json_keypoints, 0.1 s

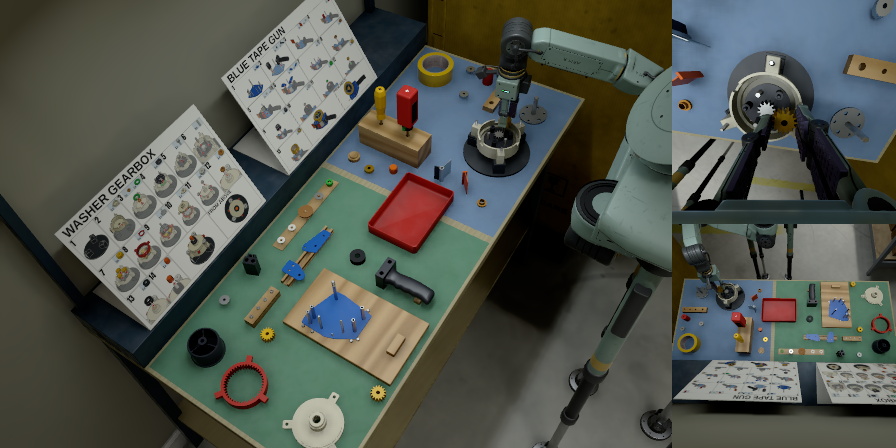R 563 -244 115, 0 0 -100, 18 -98 0, 30. Base. Camera 131 943 1343, 40 -44 -80, -82 -56 -10
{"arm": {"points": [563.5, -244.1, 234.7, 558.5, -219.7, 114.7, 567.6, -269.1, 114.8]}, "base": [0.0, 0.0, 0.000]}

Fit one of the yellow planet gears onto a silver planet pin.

{"arm": {"points": [563.4, -244.2, 229.7, 560.1, -223.7, 109.7, 567.4, -263.7, 109.6]}, "base": [0.0, 0.2, 0.000]}
